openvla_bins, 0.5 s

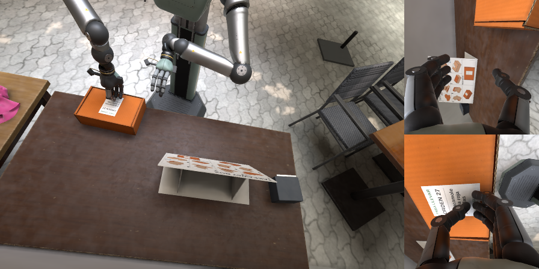R -424 -184 916, -18 55 82, 15 -81 57, 3, tips 0 -11 145, 23 9 146, 0 9 146, -23 10 146. L -197 -200 878, -22 98 0, -8 -2 100, 81, tips 0 50 145, 23 -48 147, 0 -49 146, -23 -49 146. Base. Camera 883, 16 -46 -87

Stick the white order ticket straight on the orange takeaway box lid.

112 102 88 128 128 128 54 128 118 129 128 139 128 128 137 128 128 138 128 128 128 128 128 128 128 214 128 137 128 128 118 128 128 118 128 128 119 128 128 128 128
